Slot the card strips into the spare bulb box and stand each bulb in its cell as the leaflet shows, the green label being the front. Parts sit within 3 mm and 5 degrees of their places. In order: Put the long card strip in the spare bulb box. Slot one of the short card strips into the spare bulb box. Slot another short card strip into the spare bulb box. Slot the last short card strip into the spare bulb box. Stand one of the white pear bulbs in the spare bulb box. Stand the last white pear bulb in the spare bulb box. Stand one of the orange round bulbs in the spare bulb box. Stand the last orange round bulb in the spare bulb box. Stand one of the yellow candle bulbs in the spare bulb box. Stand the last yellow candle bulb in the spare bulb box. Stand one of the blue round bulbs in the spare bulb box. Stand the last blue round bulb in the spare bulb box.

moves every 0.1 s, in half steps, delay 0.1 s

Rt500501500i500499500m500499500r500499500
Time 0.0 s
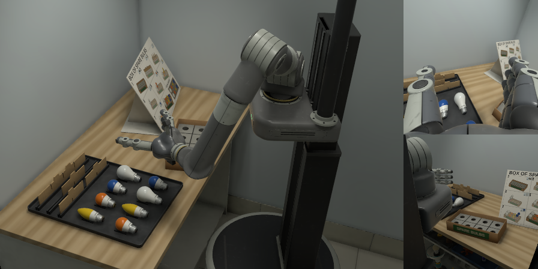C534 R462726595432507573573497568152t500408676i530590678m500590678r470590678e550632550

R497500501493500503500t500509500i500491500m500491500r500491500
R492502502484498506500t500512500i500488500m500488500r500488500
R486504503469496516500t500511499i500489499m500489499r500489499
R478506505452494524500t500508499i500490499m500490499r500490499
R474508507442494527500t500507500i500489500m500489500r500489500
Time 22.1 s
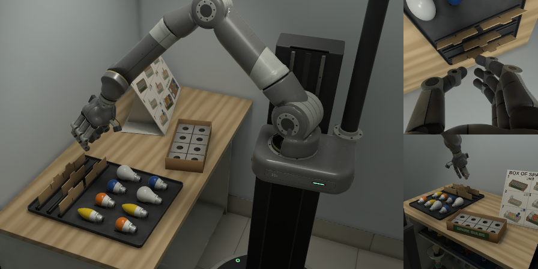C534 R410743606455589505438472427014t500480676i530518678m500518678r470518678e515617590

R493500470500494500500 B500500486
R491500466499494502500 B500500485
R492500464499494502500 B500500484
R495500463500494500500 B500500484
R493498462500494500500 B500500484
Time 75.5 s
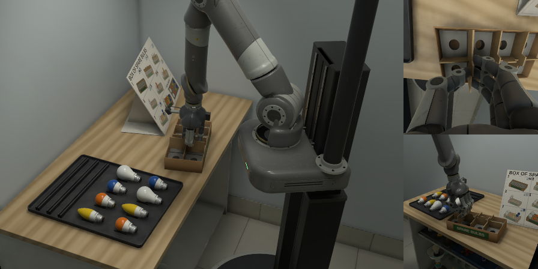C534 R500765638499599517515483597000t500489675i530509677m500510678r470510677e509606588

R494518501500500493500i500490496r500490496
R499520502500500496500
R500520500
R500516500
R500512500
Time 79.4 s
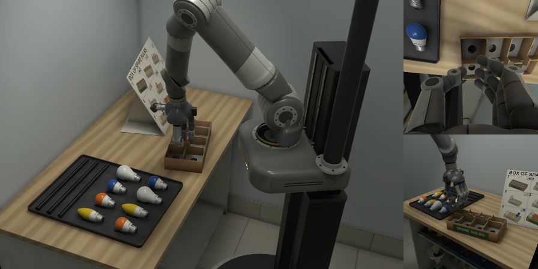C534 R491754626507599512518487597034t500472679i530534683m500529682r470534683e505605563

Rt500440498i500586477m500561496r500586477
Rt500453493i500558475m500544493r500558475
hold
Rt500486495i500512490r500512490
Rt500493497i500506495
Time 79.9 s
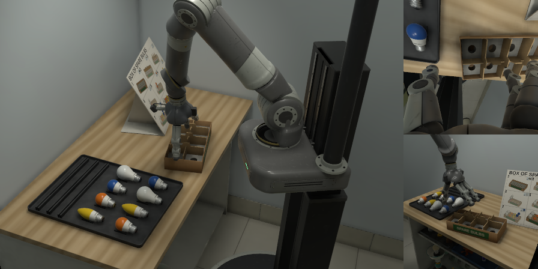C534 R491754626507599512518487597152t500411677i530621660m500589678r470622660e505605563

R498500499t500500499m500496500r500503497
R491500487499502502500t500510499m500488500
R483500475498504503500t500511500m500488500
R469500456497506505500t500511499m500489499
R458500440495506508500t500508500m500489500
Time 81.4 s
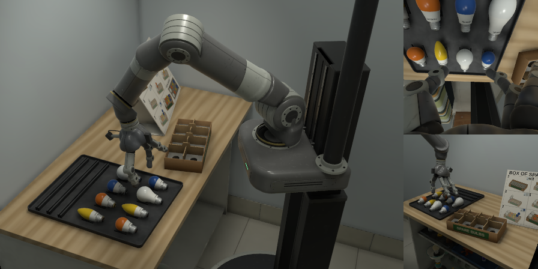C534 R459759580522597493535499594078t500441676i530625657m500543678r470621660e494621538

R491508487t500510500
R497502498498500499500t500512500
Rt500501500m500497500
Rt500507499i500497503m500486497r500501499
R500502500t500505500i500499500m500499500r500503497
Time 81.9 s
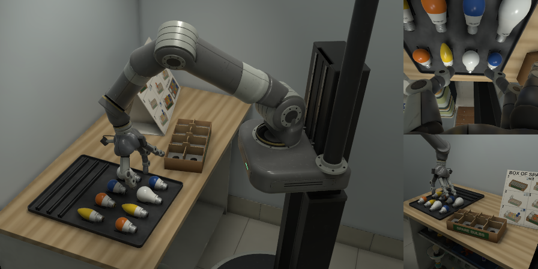C534 R458760578524597491536500593063t500452676i530624657m500538678r470621660e493623539

R502510501t500505500i500500499m500503500
R503522499t500503500i500502498r500505496
R506538499
R507550500t500501500
R507548500
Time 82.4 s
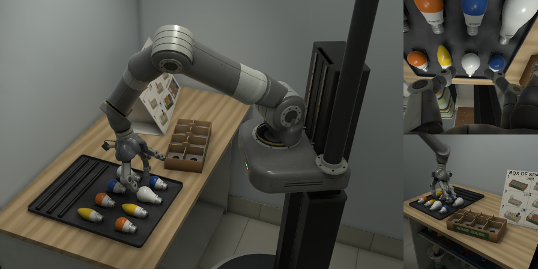C534 R459769578524597491536500593061t500457676i530625656m500540678r470624657e489628539

R507540497
R507530497
R506520499
R503510499
hold
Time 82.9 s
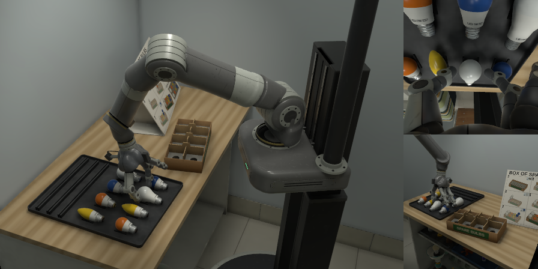C534 R460776578524597491536500593060t500457676i530625656m500540678r470625657e486632539

hold
hold
Rt500506500m500494500
Rt500501500i500499501m500499500
Rt500504499i500497503m500494499r500497502
Rt500505500i500500501m500496500r500499500
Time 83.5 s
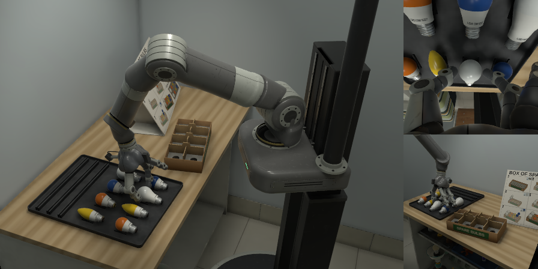C534 R460776578524597491536500593055t500460676i530624657m500537678r470624657e486632539

hold
Rm500496501r500502498
Rt500501500m500497500r500501500
Rt500503499i500498501m500492498r500499502
Rt500506499i500494505m500488497r500493506
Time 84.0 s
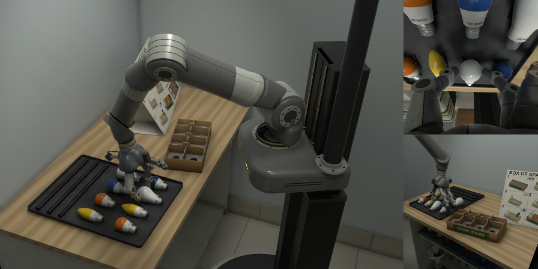C534 R460776578524597491536500593049t500462676i530623659m500535678r470625657e486632539

Ri500491507
Rt500508498i500492506m500488497r500493506
Rt500509498i500495504r500492506
Ri500498501r500492506
Rr500492506
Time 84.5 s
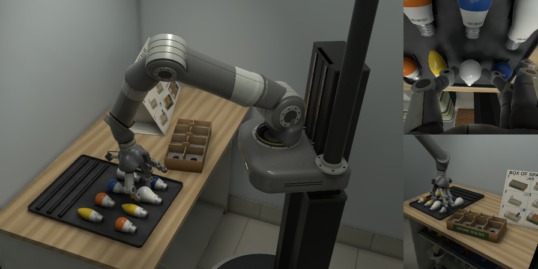C534 R460776578524597491536500593047t500463676i530609670m500533678r470613667e486632539

Ri500499500r500492505
R500496500i500496503r500493504
R500486500i500494504r500497502
R502470504499498502500i500495503r500496502
R505454510497494508500i500500499r500495502
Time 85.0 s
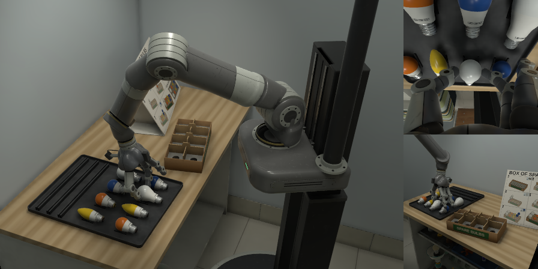C534 R460773578523597491535500594047t500463676i530603673m500533678r470605672e488629540

R513444520495486516500i500501499r500497501
R521440535491478525500i500498501r500496502
R526440548488470533500i500495503r500495502
R528444553486468536500
R529448554486468536500
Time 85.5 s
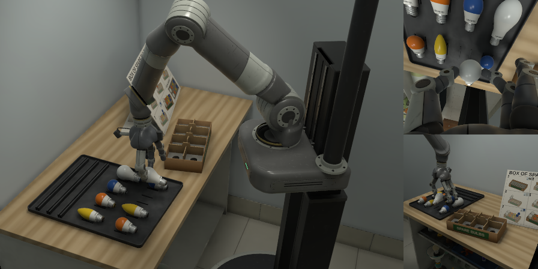C534 R465757588500599485511515598047t500463676i530600674m500533678r470596675e503607557

R528452553486470534500i500499500r500498501
R526456552487472532500
R526460552487472532500
R528464553488472533500i500498501
R528466553488472533500
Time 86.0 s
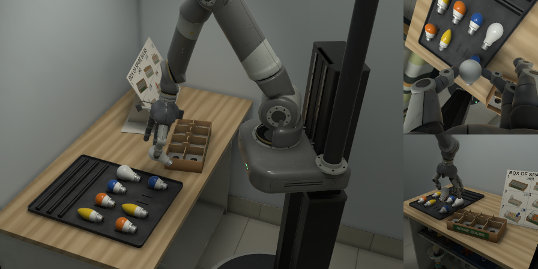C534 R472745603475592470476524594047t500463676i530599675m500533678r470595676e520597582

R528470556486470534500i500497501
R527472558485468535500
R528478561486468536500
R529486562485468538500i500499500
R529494562484466540500
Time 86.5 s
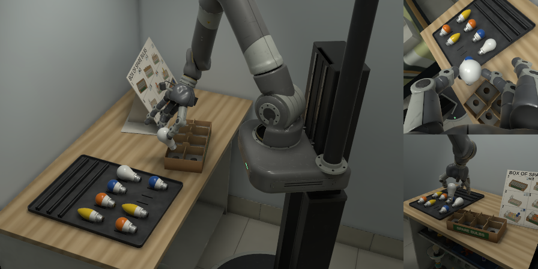C534 R480737618458575449441520578047t500463676i530596676m500533678r470595676e526601604

R528504563484464540500
R526514559484464540500
R523522553483468537500
R519522541486474529500
R512518526493482519500
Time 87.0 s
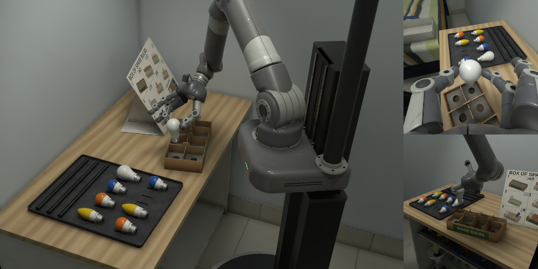C534 R487740633455551427416503554047t500463676i530595676m500533678r470595676e532621633

R505512510496490510500
R502504501498498503500
hold
hold
R500512500e490508501
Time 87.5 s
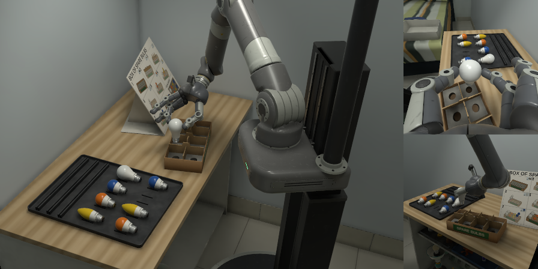C534 R488741635456548424414500551047t500463676i530595676m500533678r470595676e533625636

R500524500
R500536500
R502546501501498498500
R500552500
R498552499
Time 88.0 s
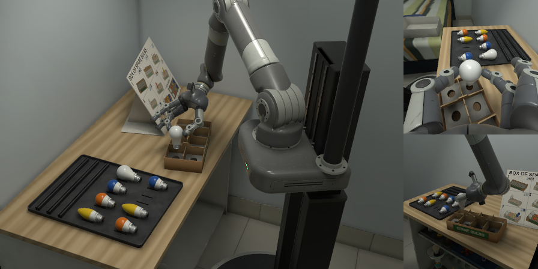C534 R488752635457548424413501550047t500463676i530595676m500533678r470595676e530633640

R501544498
R503536499
R500528500
R500524500
R500522500
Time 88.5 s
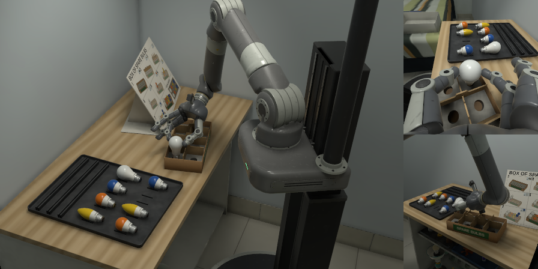C534 R488762635457548424413501550047t500463676i530595676m500533678r470595676e528640644

R500522500
R500516500
R500510500
R500506500
hold
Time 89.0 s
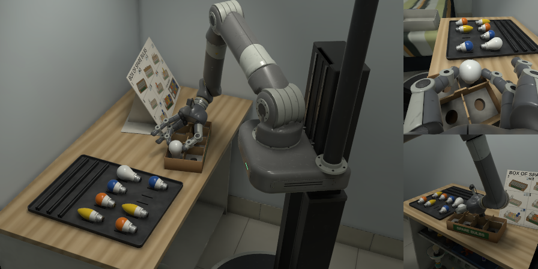C534 R488766635457548424413501550047t500463676i530595676m500533678r470595676e528644645

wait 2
Rt500504499m500494499
Rt500499500m500499500
Rt500498500m500501500
Rt500497500m500503500
Rt500497500m500503500
Rm500503500
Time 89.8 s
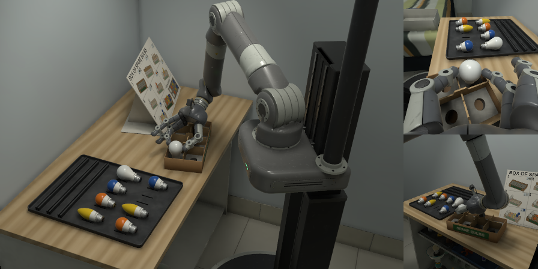C534 R488766635457548424413501550052t500460676i530595676m500536678r470595676e528644645

Ri500511494m500503500r500511494
Ri500520489r500517491
Ri500520488r500520488
Ri500515490r500516489
Ri500512491m500501500r500514490
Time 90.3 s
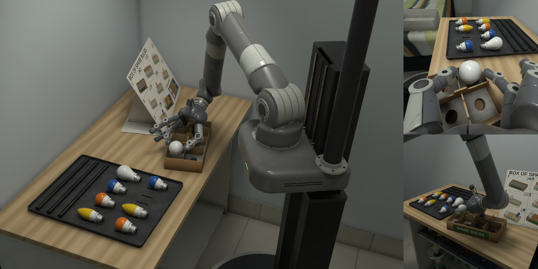C534 R488766635457548424413501550057t500459676i530613666m500539678r470612667e528644645

Rr500510492
Ri500506495
R501494498t500499500m500501500
R501480498
R497466498502504497500r500501499
